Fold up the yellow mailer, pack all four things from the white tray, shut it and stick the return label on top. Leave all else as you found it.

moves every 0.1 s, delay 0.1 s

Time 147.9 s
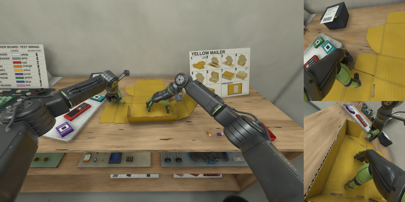C538 R508615371498600502401498515093t514491624i521598626m504600624r487600622l472599605e573579308 L451617390532595500568478430029t516484607i516422607m506456575r490460566l479461560e414563307 E500539

Rt501504501 L501504501
L501504500
Rt501503501 L501504500
L500500501
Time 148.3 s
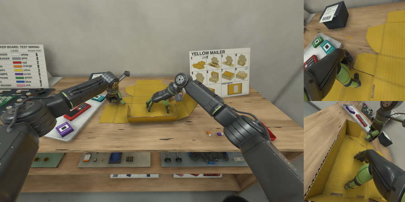C538 R508615371498600502401498514093t514491624i521598626m503600624r487600622l472599605e572579308 L451618390532595501568478430029t516484607i516422607m506456575r490460566l479461560e415564307 E500539

hold
hold
L501500500
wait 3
L501500501
R503521497
hold
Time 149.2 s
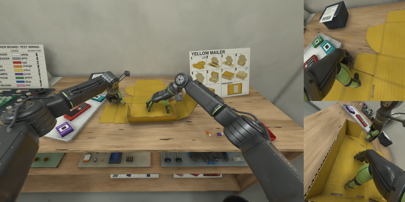C538 R508615371498600502401498514093t514491624i521598626m503600624r487600622l472599605e572579308 L451618390532595500568478430029t516484607i516422607m506456575r490460566l479461560e415563307 E500539

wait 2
L502501500
L504500500
L504500500
L504500501
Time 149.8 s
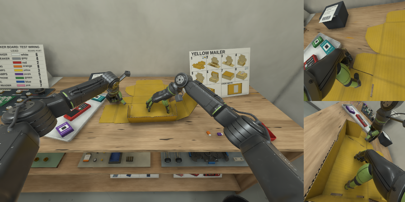C538 R508615371498600502401498515093t514491624i520598626m503600624r487600622l472599605e573579308 L452618390532595500568478430029t516484607i516422607m506456575r490460566l479461560e415564307 E500539

L504500501
L504500501
L503500501
L503500501
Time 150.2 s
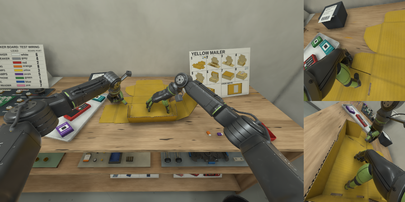C538 R508615371498600502401498515093t514491624i520598626m503600624r487600622l472599605e573579308 L453618390532595500568478430029t516484607i516422608m506456575r490460566l479461560e416564307 E500539

L505500501i500501500
L500500501500500500500
hold
Li500502500
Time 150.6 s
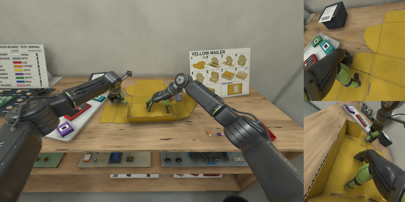C538 R508615371498600502401498515093t514491624i520598626m503600624r487600622l472599605e573579308 L454618390532595501568478431029t516484607i516422608m506456575r490460566l479461560e416564308 E500539

hold
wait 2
L503500501
Rm501500501 L505500501
L506499500500500500500
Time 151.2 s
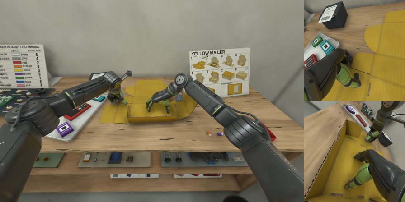C538 R508615371498600502401498515093t514491624i520598626m503600624r487600622l472599605e573579308 L454618390531595501569478431029t516484607i516422608m506456575r490460566l479461560e416564308 E500539

L506498501
L506497501
L506494502i501504499
L506490502
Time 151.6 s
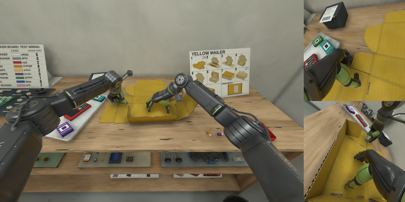C538 R508615371498600502401498515093t514491624i520598626m503600624r487600622l472599605e573579308 L454617390531595501569478431030t516484607i515420608m506456575r490460566l479461560e417563308 E500539

L507486502i501505499
L509485501i501505499
L510485501i501505499
L512485501i501505499
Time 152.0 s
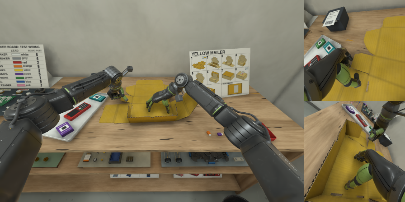C538 R508615371498600502401498515093t514491624i520598626m503600624r487600622l472599605e573579308 L456610391531595501569478431030t516484607i516421607m506456575r490460566l479461560e418560308 E500539

L512487501i501505499
L509493500
L505499500
hold
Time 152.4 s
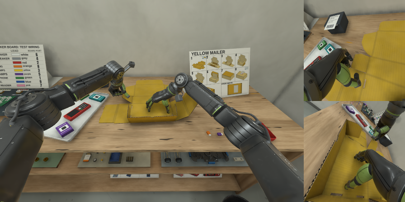C538 R508615371498600502401498515093t514491624i520598626m503600624r487600622l472599605e573579308 L458606391531595501569478431029t516484607i516423606m506456575r490460566l479461560e419558309 E500539

Li500500501
Li499497501
hold
L499500500
hold
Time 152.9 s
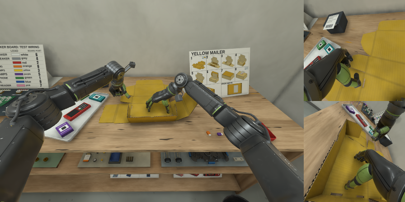C538 R508615371498600502401498515093t514491624i521598626m503600624r487600622l472599605e573579308 L459606391531595501569478431029t516484607i516423607m506456575r490460566l479461560e420559309 E500539

hold
hold
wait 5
L491503501498499503500
L483507500497499507500
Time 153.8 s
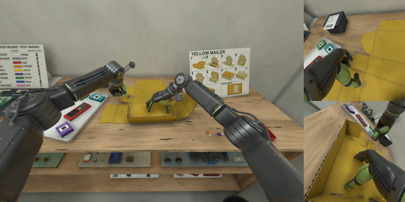C538 R508615371498600502401498515093t514491624i521598626m503600624r487600622l472599605e573579308 L458607390531595500569478431029t516484607i516423607m506456575r490460566l479461560e419559309 E500539

L484511500496499508500
L488515501496499507500
L494516501497499506500
L498515501498499505500
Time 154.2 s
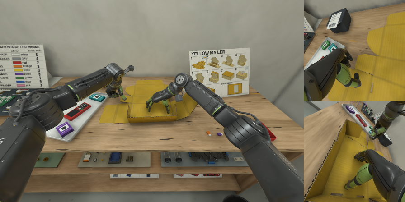C538 R508615371498600502401498515093t514491624i521598626m503600624r487600622l472599605e573579308 L451612390521598495572482433029t516484607i516423607m506456575r490460566l479461560e422560310 E500539

L501515501498499504500
L503514501498499504500
L505508501
L508503501500500501500
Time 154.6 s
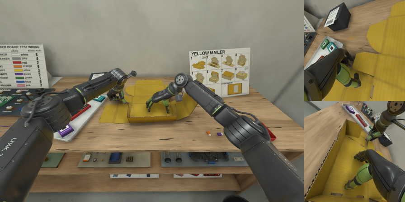C538 R508615371498600502401498515093t514491624i521598626m503600624r487600622l472599605e573579308 L451617390515599493574484435029t516484607i516423607m506456575r490460566l479461560e426562311 E500539

L509500501500500502500
L510499501499500503500e514496503
L508496501e511494503
L506492501499500501500
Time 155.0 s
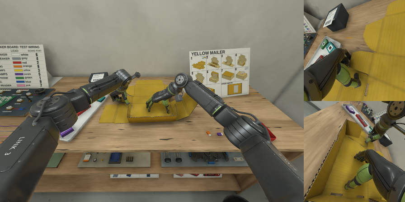C538 R508616371498600502401498515093t514491624i521598626m503600624r487600622l472599605e573579308 L455618390512599492574486435029t516484607i516423607m506456575r490460566l479461560e430562312 E500539

L505487501499500501500
L509481501500501501500m500500499
L513480500500507500500
L517481500500513500500
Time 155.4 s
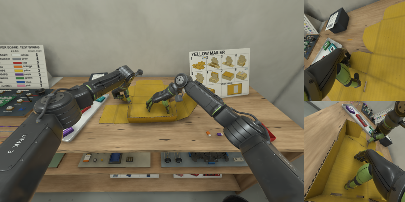C538 R508616371498600502401498515093t514491624i521598626m504600624r487600622l472599605e572580308 L458613391511599491574486435029t516484607i516422607m506456575r490460566l479461560e433559312 E500539

L521484500500516500500
L526487500500518500500
L528493500500519500500
L529500500500518500500
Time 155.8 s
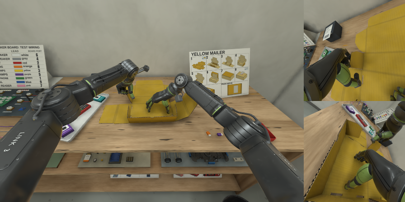C538 R508616371498600502401498515094t514491624i521598626m504600624r487600622l472599605e572580308 L468605390508599489554486417029t516484607i516422608m506456574r490460566l479461560e435556313 E500539

L528509500500517500500
Re499509498 L525515500500516500500e509505501
L520519500500512499500
L515520501500508499500
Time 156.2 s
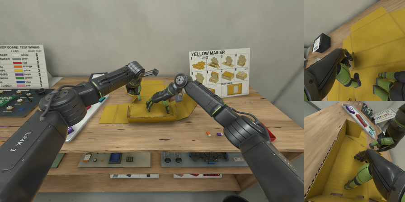C538 R508615371498600502401498515094t514491624i521598626m504600624r487600622l472599605e572579308 L479609390504599487532487406029t516484607i516422607m506456574r490460566l479461560e439558313 E500539

L510519501
L506515501500501500500
L502509501
hold
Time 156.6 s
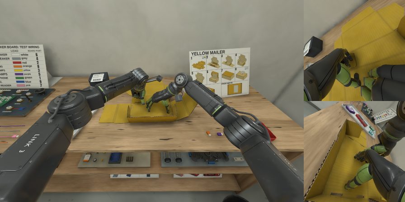C538 R508615371498600502401498515094t514491624i521599626m504600624r487600622l472599605e572579308 L483616390504599487527486405029t516484607i516422607m506456574r490460566l479461560e441561313 E500539

hold
L490487499499508500500
L479472498499517500500i500499502
L473471499500519500500
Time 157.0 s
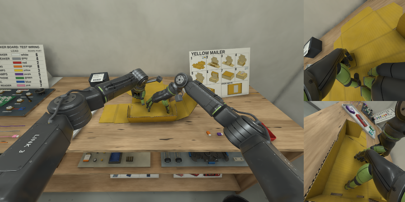C538 R508615371498600502401498515094t514491624i521599626m504600624r487600622l472599605e572579308 L482614390504599487522486404029t516484607i516423607m506456574r490460566l479461560e438560313 E500539

L475480499500519500500i500499500
L479487500502519500500i500500499
L482490501504518500500
L486492501507516501500e475497493
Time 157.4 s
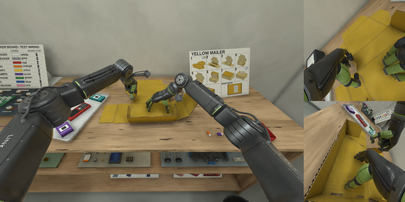C538 R508615371498600502401498515094t514491624i521599626m504600624r487600622l472599605e572579308 L471604390499599488493488401029t516484607i516422608m506456574r490460566l479461560e425557311 E500539

L489493502510515500500
L490493503511515500500
L490492504511515500500
L491493503511515500500
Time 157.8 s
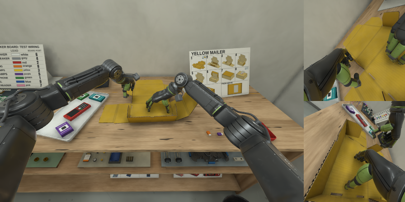C538 R508615371498600502401498515094t514491624i521599626m504600624r487600622l472599605e573579308 L465601391497600503469502405029t516484607i516422607m506456574r490460566l479461560e414557307 E500539

L492494503511516501500
L494495503510516502500
L497496503509516504500
L501498504507516506500
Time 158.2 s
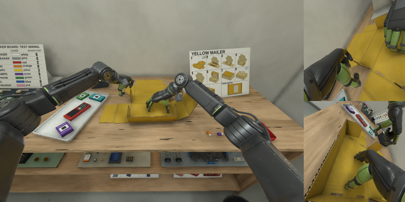C538 R508615371498600502401498515094t514491624i521599626m504600624r487600622l472599605e573579308 L462597393498598520447516416029t516484607i516422607m506456574r490460566l479461560e406560303 E500539

L503499505506516507500
L504500505506516507500
L504499505507516507500
L504499504507517507500
